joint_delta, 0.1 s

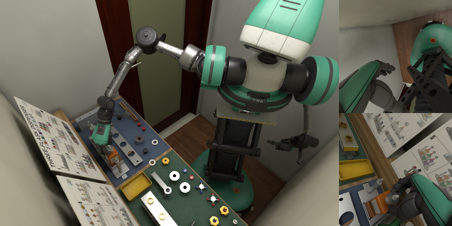R joints 54 114 -83 97 123 -28 -30, 316 -617 1004, -1 0 -100, 100 -8 -1, 22, tips 14 28 124, 24 68 126, 6 63 125, -10 40 64, -21 39 58. L joints -57 17 9 136 -149 103 -89, 25 209 834, -37 -74 -56, 25 -66 71, 96, tips 15 12 123, 21 -106 124, 4 -106 125, -13 -107 122, -28 -104 102. Torso joints 367. Base. Camera 766 -238 1846, -64 -13 -76, -19 98 0

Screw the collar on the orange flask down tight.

R358526584544401583728484t504521493i498486495m500492496r500500497l501501498 L500500501501501501500500 B500500500
